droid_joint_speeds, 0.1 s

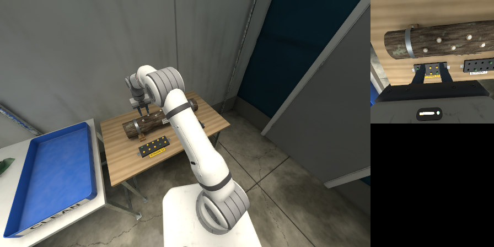R joints -28 45 73 0 62 7, 639 311 227, 1 0 -100, 36 -93 0, 35. Torso joints 503. Camera 2 138 792, 66 -11 -75, -16 -99 0

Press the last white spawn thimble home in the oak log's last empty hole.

[0.10, -0.36, 0.43, 0.02, -0.09, -0.11, 0.32, 0.001]
